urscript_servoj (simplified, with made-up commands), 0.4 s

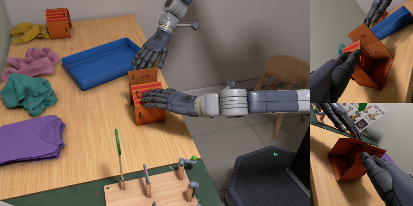R joints 70 97 -138 86 22 24 60, 486 -343 795, 19 15 -97, 77 59 24, 30, tips 55 104 74, 26 144 97, 5 153 102, -17 145 97, -40 123 85. L joints -59 27 47 77 25 -54 -54, 522 -122 771, 23 -31 -92, -55 74 -38, 29, tips 55 -104 74, 26 -144 97, 4 -154 102, -18 -145 98, -40 -123 85. Torso joints 520. Base. Camera 802 489 1401, -26 -71 -65, -93 36 -2
right: servoj([1.2263, 1.6905, -2.4082, 1.5005, 0.3865, 0.4180, 1.0554])
right: rq_move(176)
right: set_thumb([0.055, 0.104, 0.074])
right: set_index([0.026, 0.144, 0.097])
right: set_middle([0.005, 0.153, 0.102])
right: set_ring([-0.017, 0.145, 0.097])
right: set_little([-0.040, 0.123, 0.085])
left: servoj([-1.0269, 0.4769, 0.8254, 1.3500, 0.4311, -0.9353, -0.9390])
left: rq_move(177)
left: set_thumb([0.055, -0.104, 0.074])
left: set_index([0.026, -0.144, 0.097])
left: set_middle([0.004, -0.154, 0.102])
left: set_ring([-0.018, -0.145, 0.098])
left: set_little([-0.040, -0.123, 0.085])
set_torso([0.520])
set_base([0.000, 0.000, 0.0000])

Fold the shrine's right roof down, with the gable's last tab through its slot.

right: servoj([1.2000, 1.6713, -2.3813, 1.5482, 0.3965, 0.3359, 1.0505])
right: rq_move(178)
right: set_index([0.027, 0.144, 0.096])
right: set_middle([0.005, 0.153, 0.103])
right: set_ring([-0.017, 0.144, 0.098])
right: set_little([-0.040, 0.122, 0.086])
left: servoj([-1.0256, 0.4791, 0.8244, 1.3471, 0.4257, -0.9376, -0.9386])
left: rq_move(179)
left: set_index([0.028, -0.141, 0.100])
left: set_middle([0.004, -0.153, 0.102])
left: set_ring([-0.018, -0.144, 0.097])
set_base([0.000, 0.000, 0.0003])
